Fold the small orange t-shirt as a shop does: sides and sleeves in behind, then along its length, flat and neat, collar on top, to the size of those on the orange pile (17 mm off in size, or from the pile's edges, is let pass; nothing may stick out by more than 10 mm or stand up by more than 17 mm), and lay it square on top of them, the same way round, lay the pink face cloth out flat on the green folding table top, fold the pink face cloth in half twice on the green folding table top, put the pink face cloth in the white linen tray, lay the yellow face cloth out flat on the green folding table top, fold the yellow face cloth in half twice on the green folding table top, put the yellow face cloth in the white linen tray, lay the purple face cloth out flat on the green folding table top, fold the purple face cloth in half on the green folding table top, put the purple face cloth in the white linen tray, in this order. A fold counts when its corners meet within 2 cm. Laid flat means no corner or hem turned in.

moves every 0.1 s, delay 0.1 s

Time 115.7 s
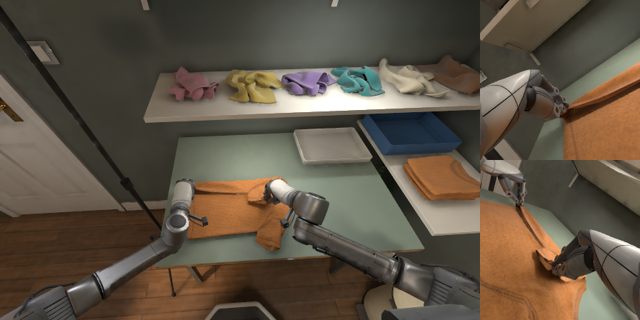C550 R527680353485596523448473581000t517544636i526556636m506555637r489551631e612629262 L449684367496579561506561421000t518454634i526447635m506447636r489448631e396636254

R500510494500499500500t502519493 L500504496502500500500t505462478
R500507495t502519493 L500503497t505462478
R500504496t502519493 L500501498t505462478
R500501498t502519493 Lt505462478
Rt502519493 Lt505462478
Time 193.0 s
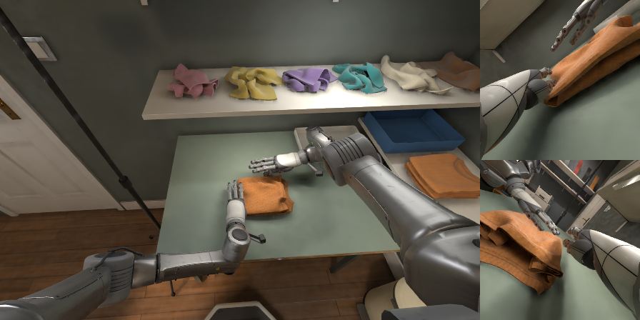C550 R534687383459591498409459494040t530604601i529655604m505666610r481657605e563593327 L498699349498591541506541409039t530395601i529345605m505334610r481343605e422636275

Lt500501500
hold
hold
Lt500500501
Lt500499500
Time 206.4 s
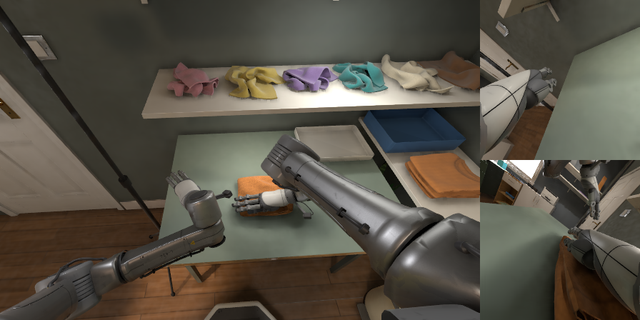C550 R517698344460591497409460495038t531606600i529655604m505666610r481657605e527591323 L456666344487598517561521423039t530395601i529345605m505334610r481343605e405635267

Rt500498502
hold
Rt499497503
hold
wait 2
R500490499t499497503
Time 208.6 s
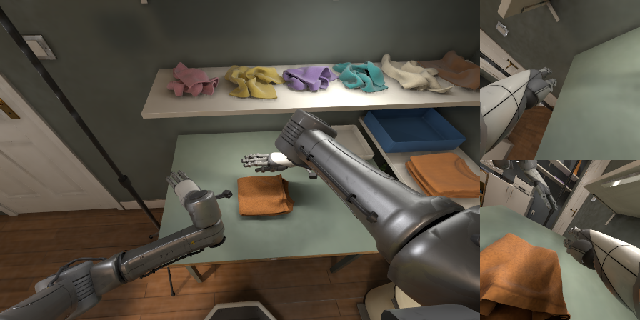C550 R526676376460591496410461518040t530605601i529655604m505666610r481657605e535580330 L456665344487598517561521423039t530395601i529345605m505334610r481343605e405635267

hold
hold
hold
Re496510495
Re489519490
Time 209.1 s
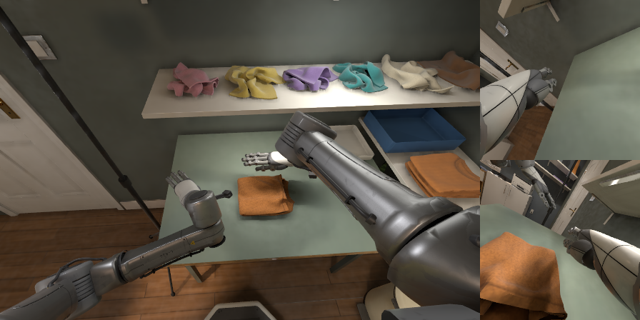C550 R526676377460592497410461519040t530605601i529655604m505666610r481657605e535580330 L456666344487598517561521423039t530395601i529345605m505334610r481343605e405635267

R500500498e488523487
Re490524486
Re492524485
Re494524485
Re496525485
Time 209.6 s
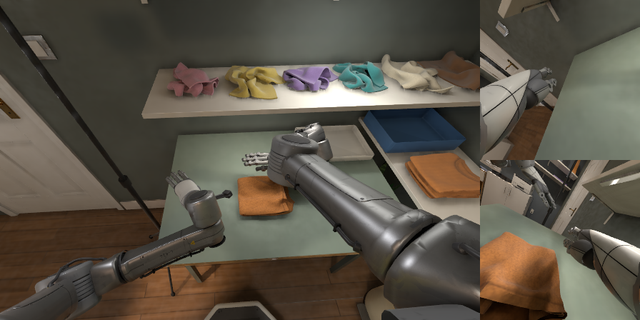C550 R526676377460592497410461519040t530605601i529655604m505666610r481657605e528591324 L456666344487598517561521423039t530395601i529345605m505334610r481343605e405635267

Re498526484
Re500526483
Re503525483
Re505525483
Re508525483
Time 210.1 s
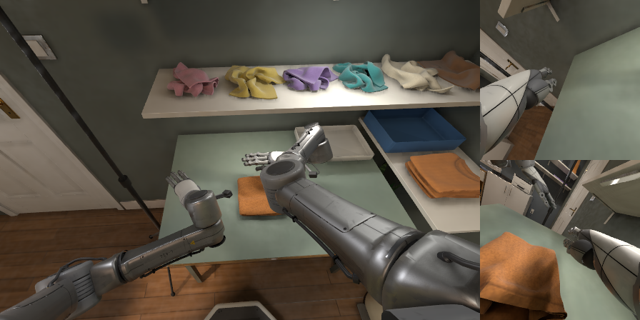C550 R526676377460592497410462519040t530605601i529655604m505666610r481657605e526604315 L456665344487598517561521423039t530395601i529345605m505334610r481343605e405635267

Re511525483
Re514524483
Re516524483
Re519523483
Re522522483
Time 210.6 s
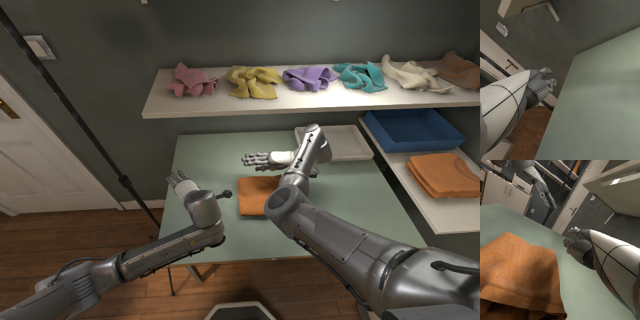C550 R526676377461592497410462519040t530605601i529655604m505666610r481657605e531617305 L456666344487598517561521423039t530395601i529345605m505334610r481343605e405635267

Re525520484
R500500499e528519485
Re531517486
R501500498e526512490
Re514505496
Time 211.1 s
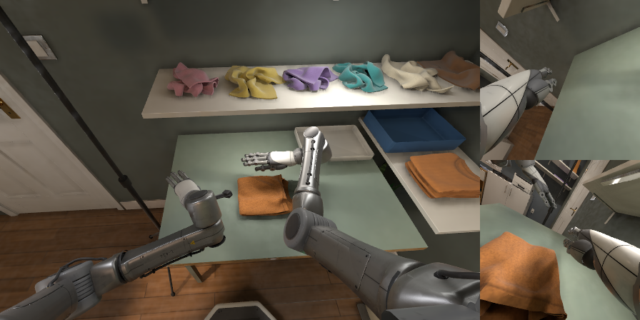C550 R526676377461592497409462519040t530605601i529655604m505666610r481657605e544628296 L456666344487598517561521423039t530395601i529345605m505334610r481343605e405635267

hold
hold
hold
B501494502
B501484506
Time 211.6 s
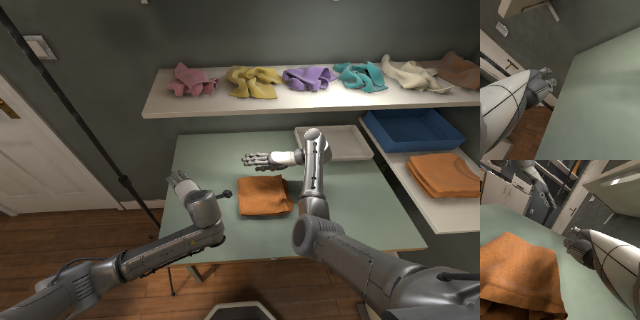C550 R526676377460592497410461519040t530605601i529655604m505666610r481657605e547630295 L456666344487598517561521423039t530395601i529345605m505334610r481343605e405635267

B502472511
B504462515
B505452519
L502499500500500500500 B506445522
B507440525
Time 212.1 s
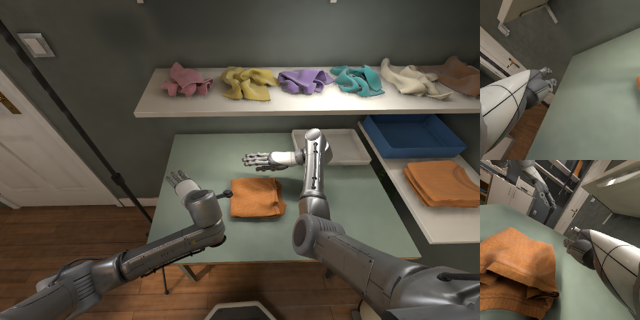C550 R527676377460592498410461519040t530605601i529655604m505666610r481657605e548630295 L456666344488598517561521423039t530395601i529345605m505334610r481343605e406635268

B507437525
B507437525
B507439525
B506443523
B505450520
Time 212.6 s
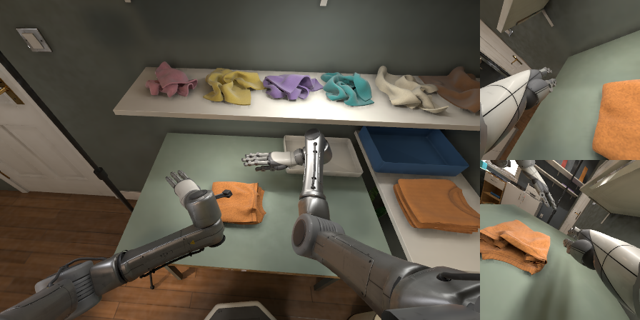C550 R526676377460591497410461519040t530605601i529655604m505666610r481657605e546630295 L455665344488598517561521423039t530395601i529345605m505334610r481343605e405635267

B504460516
B503470512
B502481507
hold
hold
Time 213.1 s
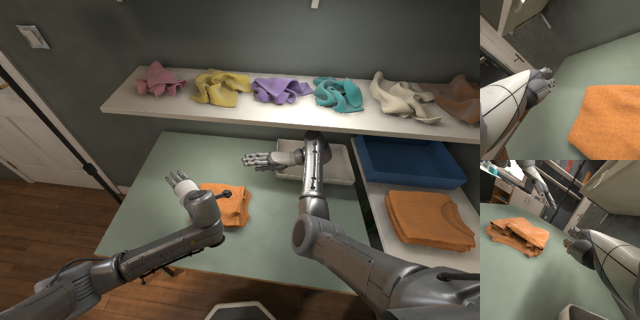C550 R525676377460591497410461519040t530605601i529655604m505666610r481657605e545630295 L455665344487598517561521423039t530395601i529345605m505334610r481343605e404635267

B500500500
Lt499504504i500502503m500501501
Lt494526521i499512512m500509508r500503503
Lt487562535i498525522m501525519r503514513
Lt482595528i497534523m502537519r505526520
